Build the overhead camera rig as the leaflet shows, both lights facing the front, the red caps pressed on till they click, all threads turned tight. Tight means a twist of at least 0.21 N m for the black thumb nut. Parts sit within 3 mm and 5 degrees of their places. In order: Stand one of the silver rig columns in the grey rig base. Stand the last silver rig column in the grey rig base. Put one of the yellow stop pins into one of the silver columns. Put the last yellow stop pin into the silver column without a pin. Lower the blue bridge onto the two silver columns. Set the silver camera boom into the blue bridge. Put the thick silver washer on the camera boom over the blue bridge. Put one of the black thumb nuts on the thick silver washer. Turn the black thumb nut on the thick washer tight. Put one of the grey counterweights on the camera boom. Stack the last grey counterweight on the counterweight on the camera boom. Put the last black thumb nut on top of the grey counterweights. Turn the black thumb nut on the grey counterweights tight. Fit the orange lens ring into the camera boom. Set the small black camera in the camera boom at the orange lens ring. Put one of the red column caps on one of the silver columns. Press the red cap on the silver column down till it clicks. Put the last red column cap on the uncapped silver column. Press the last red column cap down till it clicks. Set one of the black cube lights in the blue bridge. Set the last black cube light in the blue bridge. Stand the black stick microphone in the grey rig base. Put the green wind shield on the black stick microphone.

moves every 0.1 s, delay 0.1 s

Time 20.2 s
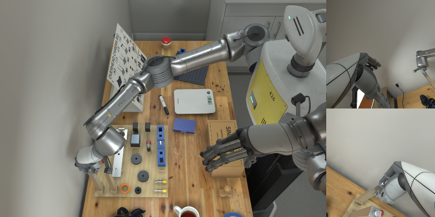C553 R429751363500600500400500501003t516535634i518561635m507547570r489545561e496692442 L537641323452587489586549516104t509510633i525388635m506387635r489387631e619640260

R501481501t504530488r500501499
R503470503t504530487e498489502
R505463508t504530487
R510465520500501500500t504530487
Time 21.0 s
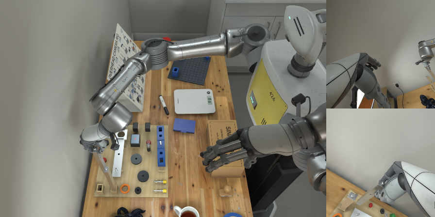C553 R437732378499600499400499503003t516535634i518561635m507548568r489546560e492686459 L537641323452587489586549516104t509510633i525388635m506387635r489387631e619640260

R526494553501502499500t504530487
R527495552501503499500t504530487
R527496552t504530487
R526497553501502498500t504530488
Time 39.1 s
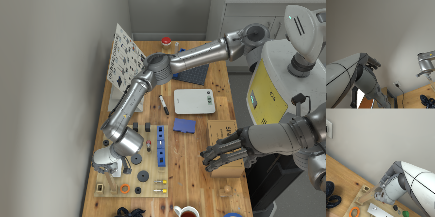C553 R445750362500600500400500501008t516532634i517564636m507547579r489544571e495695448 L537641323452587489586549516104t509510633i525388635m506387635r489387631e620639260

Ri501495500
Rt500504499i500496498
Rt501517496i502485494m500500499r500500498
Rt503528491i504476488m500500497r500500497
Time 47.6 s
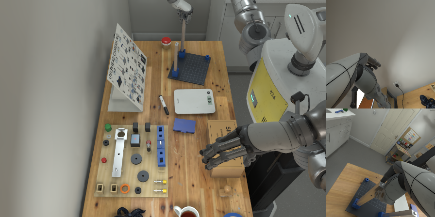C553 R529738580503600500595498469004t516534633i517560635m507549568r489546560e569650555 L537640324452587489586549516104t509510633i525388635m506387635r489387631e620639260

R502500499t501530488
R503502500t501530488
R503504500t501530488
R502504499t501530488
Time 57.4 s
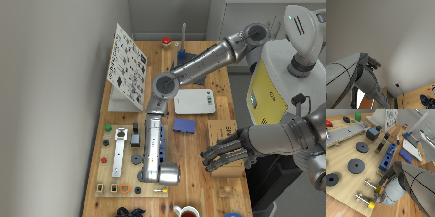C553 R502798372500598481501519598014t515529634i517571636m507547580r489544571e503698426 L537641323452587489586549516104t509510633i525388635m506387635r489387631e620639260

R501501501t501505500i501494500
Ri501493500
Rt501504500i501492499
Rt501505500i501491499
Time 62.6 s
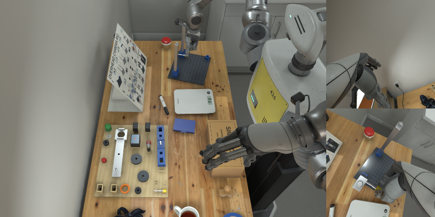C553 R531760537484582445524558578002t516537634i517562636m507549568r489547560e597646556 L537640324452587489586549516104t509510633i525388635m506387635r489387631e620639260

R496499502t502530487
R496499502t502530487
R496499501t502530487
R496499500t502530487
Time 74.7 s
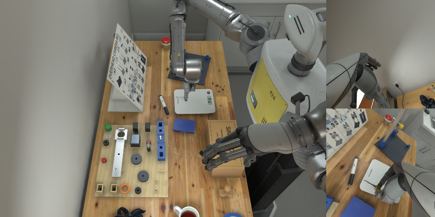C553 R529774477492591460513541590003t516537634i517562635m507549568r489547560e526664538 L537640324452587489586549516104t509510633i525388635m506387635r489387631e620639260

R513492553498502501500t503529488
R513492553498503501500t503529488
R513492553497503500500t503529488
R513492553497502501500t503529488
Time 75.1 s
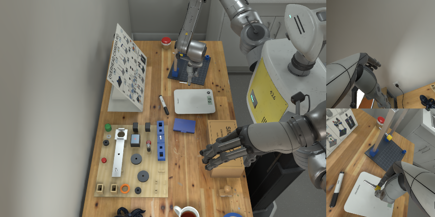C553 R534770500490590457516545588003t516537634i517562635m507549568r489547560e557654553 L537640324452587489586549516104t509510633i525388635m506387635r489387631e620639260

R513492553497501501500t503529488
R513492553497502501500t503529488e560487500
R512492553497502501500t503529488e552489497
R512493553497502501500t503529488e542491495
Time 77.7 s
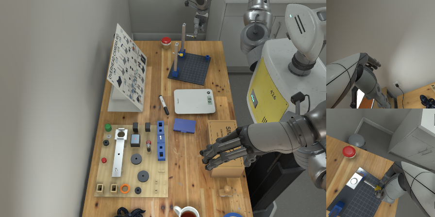C553 R545760578484582445523558578003t516537634i517562635m507549568r489547560e603644554 L537640324452587489586549516104t509510633i525388635m506387635r489387631e620639260

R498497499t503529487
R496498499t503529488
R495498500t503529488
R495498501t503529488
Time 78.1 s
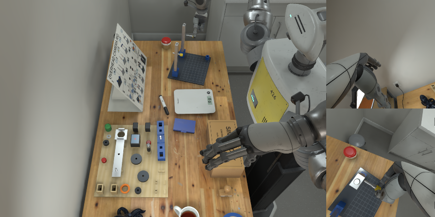C553 R544760578484582445523558578003t516537634i517562635m507549568r489547560e602644554 L537640324452587489586549516104t509510633i525388635m506387635r489387631e620639260

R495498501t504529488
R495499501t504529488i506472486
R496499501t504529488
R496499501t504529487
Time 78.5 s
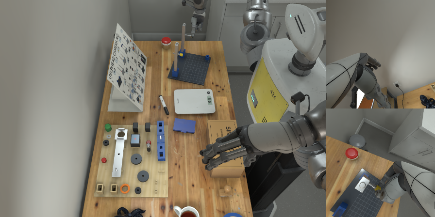C553 R541760579484582444523558578003t516537634i517562635m507549568r489547560e600644555 L537640324452587489586549516104t509510633i525388635m506387635r489387631e620639260

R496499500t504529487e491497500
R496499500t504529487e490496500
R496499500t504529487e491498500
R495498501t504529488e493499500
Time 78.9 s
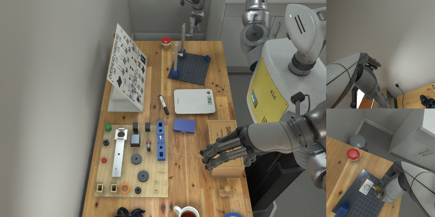C553 R539760579484582444523558578002t516537634i517562635m507549568r489547560e597644555 L537640324452587489586549516104t509510633i525388635m506387635r489387631e620639260

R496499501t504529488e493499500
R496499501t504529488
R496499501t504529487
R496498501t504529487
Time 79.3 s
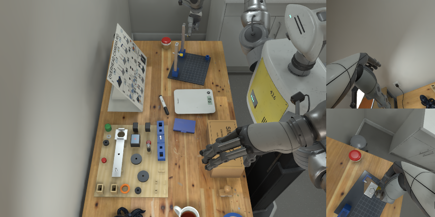C553 R537760580484582444523558578003t516537634i517562635m507549568r489547560e594643555 L537640324452587489586549516104t509510633i525388635m506387635r489387631e620639260

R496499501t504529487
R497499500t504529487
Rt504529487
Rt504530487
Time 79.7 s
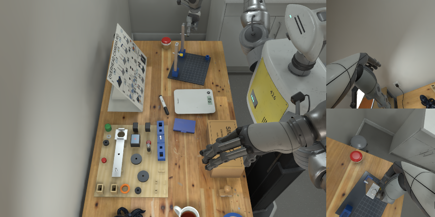C553 R535760580484582444523558578003t516537633i517562635m507549568r489547560e592644555 L537640324452587489586549516104t509510633i525388635m506387635r489387631e620639260

Rt504529487
Rt504529487
Rt502515495i503485494
Rt500501500i500499500
Rt500499500i500501500
hold
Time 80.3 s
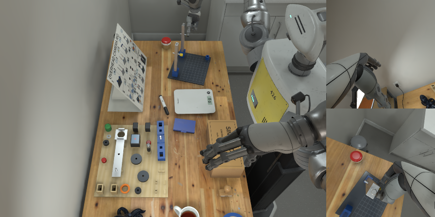C553 R535760580484582445523558578005t516535634i517563636m507549568r489547560e592644555 L537640324452587489586549516104t509510633i525388635m506387635r489387631e620639260

Rt500500499i500500499
Ri500501500
Rt499496500i499505500m500500501
Rt499494500i499508500m500501504r500498505
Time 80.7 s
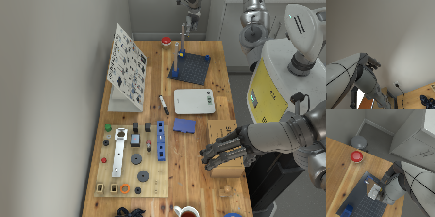C553 R535760580484582445523558578007t516534633i517565635m507549568r489547560e592644555 L537640324452587489586549516104t509510633i525388635m506387635r489387631e620639260

Rt499495501i499506500m500498507
Rt500499501m500499504r500499506
R505499499m499499506r500499506
R510499497m499500506r500499505
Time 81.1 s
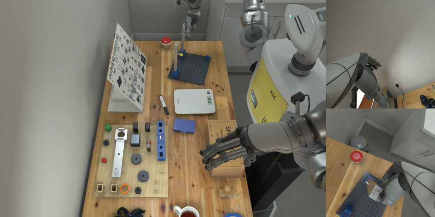C553 R535760580484582445523558578014t515529634i516572635m507547574r489545566e592644555 L537640324452587489586549516104t509510633i525388635m506387635r489387631e620639260

R514498495r500499504
R515498495r500499502
R512498497
R506499498
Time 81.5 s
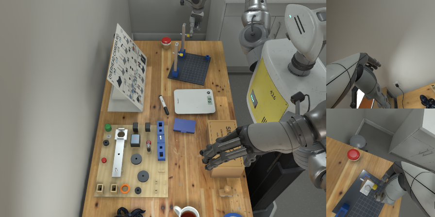C553 R540760579484582445523558578013t515530634i516572636m506547580r489544571e596642555 L537640324452587489586549516104t509510633i525388635m506387635r489387631e620639260

hold
hold
R501499499
Rt500499500i500501500m500500501
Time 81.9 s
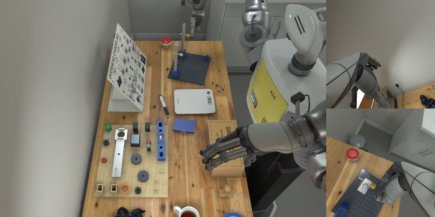C553 R540760579484582445523558578013t515530634i516572636m506547580r489543571e596642554 L537640324452587489586549516104t509510633i525388635m506387635r489387631e620639260

Rt498491502i500511502m500499512
Rt496476502i504526502m499514537
Rt495466499i508534499m499539550
Rt495470497i506528498m500557541
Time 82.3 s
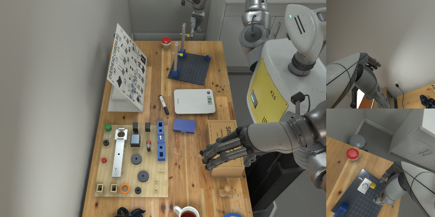C553 R541760579484582445523558578039t512515637i518590638m505551605r489543571e596642554 L537640324452587489586549516104t509510633i525388635m506387635r489387631e620639260

Rt497481496i506516497m501550519
Ri503506499m501531504
Ri502502500m501514500
Rt500499500
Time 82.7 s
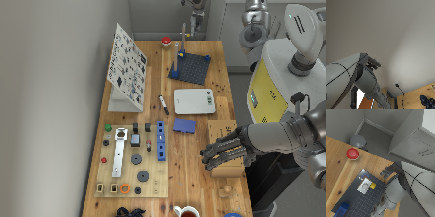C553 R541760579484582445523558578104t509491633i525612635m506609636r489543571e596642554 L537640324452587489586549516104t509510633i525388635m506387635r489387631e620639260

hold
R501492500500498500500t501507501i500495501m500496500
R500480500501495501500t502511501i500492501m500492500
R499466501503492502500t502512501i500490500m500489500
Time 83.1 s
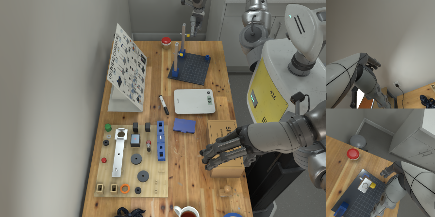C553 R540758579485582444521558579100t509494634i525609636m507610636r489543571e597642554 L537640324452587489586549516104t509510633i525388635m506387635r489387631e620639260

R499454502504489503500t502510500i500490500m500489500
R496447502504487503500t502510500i500490500m500489500
R490446501503486503500t501503500i500491500m500490500e521492492
R481452494503486503500t501504500i500497500m500495500
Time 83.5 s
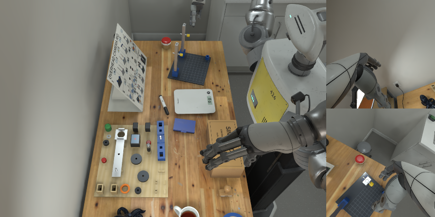C553 R539738580490585448506553585073t511507634i525596636m507596636r489543571e607636550 L537640324452587488586549516104t509510633i525388635m506387635r489387631e620639260

R471464483503486503500i500497500m500497500
R465480471503486503500t500504500i500501500
R464495461503486503500t500512500i500495500m500494499r500500498
R467505455504486503500t500501500i500499500m500499500r499500500
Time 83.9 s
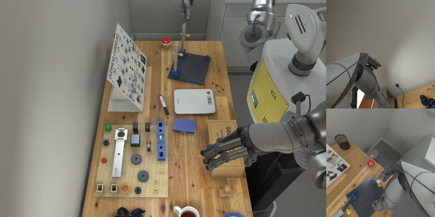C553 R527726572497587451486548586066t512510634i525593636m507592636r489543571e608634549 L537640324452587488586549516104t509510633i525388635m506387635r489387631e620639260

R472510453504486504500t500504500i500498500m500498500r499500500
R476513453503486504500t499495499i500501499m500503500r500500501e483506506
R478514452503486503500e481508507 Le497501499
R479515452504486503500t499496500i500501500e477508507
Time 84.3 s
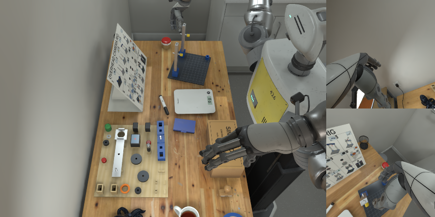C553 R515731553503590456466542584062t512513634i525591635m507591635r489543571e601635551 L537640323452587488586549516104t509510633i525388635m506387635r489387631e621639260

R480516451504487503500
R481516450503487504500
R484517450503486504500
R486517450504486503500
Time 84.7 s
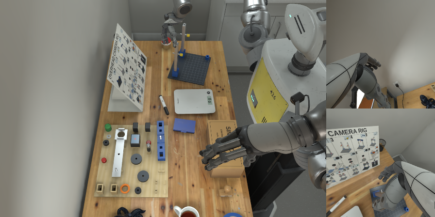C553 R506738532507592462448535577066t512510634i525592636m507592635r489543571e590639554 L537640324452587489586549516104t509510633i525388635m506387635r489387631e620639260

R486517450504487503500
R487517450504487503500
R488518449504486503500
R489518449504486503500
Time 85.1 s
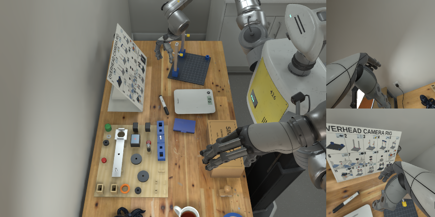C553 R500746511510595470432528567066t512510634i525592636m507592635r489543571e574645555 L537640324452587489586549516104t509510633i525388635m506387635r489387631e620639260

R491518449504486503500
R492518448504487504500
R493518448504487504500e448525485
R494518448504486503500
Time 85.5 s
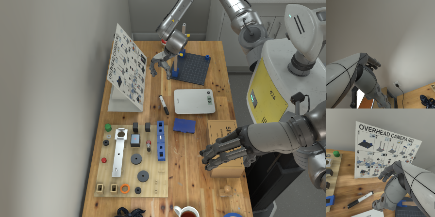C553 R496755490510597477418521553066t512510634i525592636m507592635r489543571e554656553 L537640324452587489586549516104t509510633i525388635m506387635r489387631e620639260

R495518448504486503500
R497519449504487503500
R498519449504487504500
R500519449504486504500
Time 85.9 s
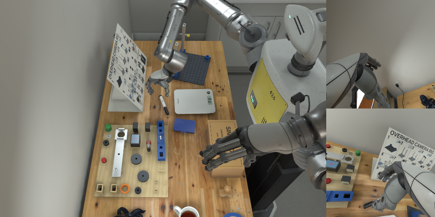C553 R493763468510598485408515537066t512510634i525592636m507592635r489543571e533668543 L537640323452587489586549516104t509510633i525388635m506387635r489387631e620639260

R501520449504486503500e458529461
R502520449504486503500
R503521450504486504500
R506523451504486504500
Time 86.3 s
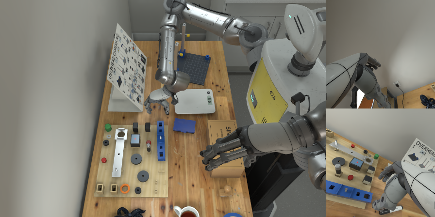C553 R493772446508599493402509518066t512510634i525592636m507592635r489543571e515681527 L537640323452587488586549516104t509510633i525388635m506387635r489387631e620639260

R507526453503486504500
R508526462503488503500
R507524474502491502500
R505517486501494502500
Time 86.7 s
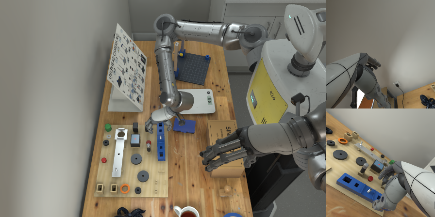C553 R495783428504600500400504499066t512510634i525592636m507592635r489543571e504694508 L537640323452587489586549516104t509510633i525388635m506387635r489387631e620639260

hold
hold
R501499502
hold
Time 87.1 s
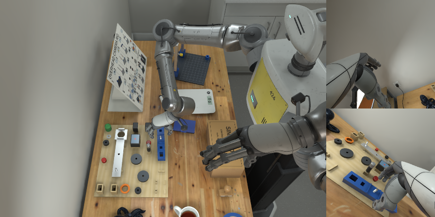C553 R496786426503600500400503496066t512510634i525592636m507592635r489543571e503698504 L537640323452587489586549516104t509510633i525388635m506387635r489387631e620639260

hold
hold
R500500502
hold
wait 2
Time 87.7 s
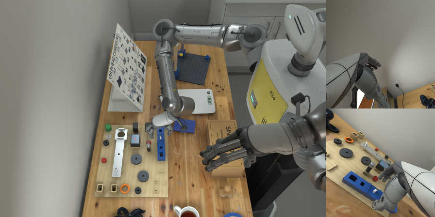C553 R496786426503600500400503496066t512510634i525592636m507592635r489543571e504698504 L537640323452587489586549516104t509510633i525388635m506387635r489387631e620639260

hold
R500506501500500499500t501503500i500497500m500497500
R500513501t501505500i500496500m500495500
R500516500500501499500i500496500
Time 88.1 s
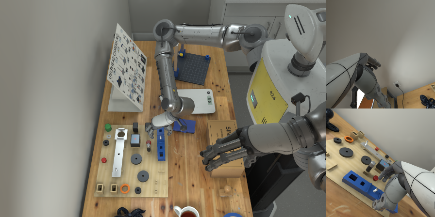C553 R496788426504600500400504496063t512511634i525590636m507591635r489543571e504698504 L537640323452587489586549516104t509510633i525388635m506387635r489387631e620639260

R501515500t501504500i500495500m500495500
R501513501t501504500i500495500m500495500
R501512501t501504500i500495500m500495500
R501510501t501504500i500495500m500495500
